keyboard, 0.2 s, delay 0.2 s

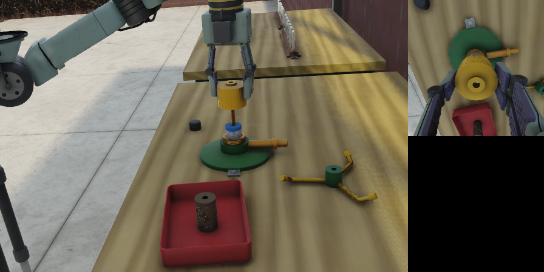R 30 281 851, 0 100 0, 97 0 -26, 55. Base. Camera 431, -3 41 91, 100 8 0

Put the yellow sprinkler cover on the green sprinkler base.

> f1 x12
